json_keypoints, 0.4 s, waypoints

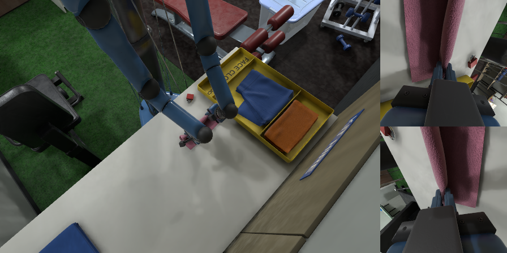R 404 -143 37, -53 0 -85, 85 0 -53, 11. L 404 20 37, -53 -3 -85, -85 0 53, 12. Base. Camera 783 -437 1206, -31 26 -91, 70 71 -4
{"right": {"points": [467.3, -142.7, 139.1, 390.8, -142.5, 45.5, 416.8, -142.6, 29.2]}, "left": {"points": [467.7, 23.7, 138.6, 390.6, 19.7, 45.5, 417.5, 19.6, 28.6]}, "base": [0.0, 0.0, 0.000]}

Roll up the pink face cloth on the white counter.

{"right": {"points": [464.6, -142.6, 131.2, 386.2, -142.5, 39.3, 410.0, -142.6, 23.4]}, "left": {"points": [464.4, 23.9, 131.2, 386.2, 19.7, 39.1, 410.5, 19.6, 23.0]}, "base": [0.4, 0.0, 0.000]}
